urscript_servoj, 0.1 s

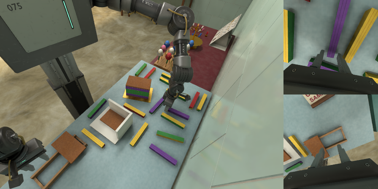R joints 95 42 -125 128 -62 -16 -9, 379 -290 155, 0 0 -100, 0 -100 0, 42. L joints 78 38 -121 81 -51 -4 -27, 513 357 28, 0 0 -100, 32 -95 0, 42. Torso joints 918. Base. Camera 708 -108 741, -41 45 -79, 69 72 5
servoj([1.6575, 0.7378, -2.1829, 2.2389, -1.0834, -0.2789, -0.1579]) # right
rq_move(158) # right
servoj([1.3612, 0.6613, -2.1128, 1.4219, -0.8878, -0.0718, -0.4666]) # left
rq_move(158) # left
set_torso([0.918])
set_base([0.000, 0.000, 0.0000])

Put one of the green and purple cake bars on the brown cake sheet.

servoj([1.6580, 0.7377, -2.1828, 2.2400, -1.0838, -0.2791, -0.1569]) # right
servoj([1.3478, 0.6549, -2.1134, 1.4029, -0.8778, -0.0692, -0.4757]) # left
rq_move(221) # left
set_base([0.000, 0.000, 0.0001])
